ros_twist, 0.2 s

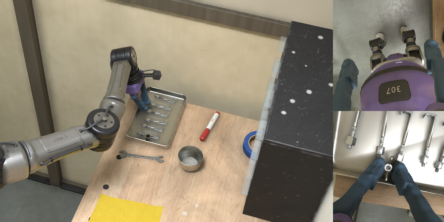R 623 -484 906, 0 -35 -94, -100 0 0, 13. L 375 -36 1141, 0 0 -100, 0 -100 0, 100. Camera -590 -860 2342, 64 16 -76, 29 -96 4

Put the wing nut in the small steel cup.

right_twist: {linear: {x: 0.000, y: -0.001, z: -0.002}, angular: {x: 0.00, y: 0.00, z: 0.00}}
right_gripper: {position: 0.000}
left_twist: {linear: {x: 0.000, y: 0.000, z: 0.000}, angular: {x: 0.00, y: 0.00, z: 0.00}}
left_gripper: {position: 0.100}
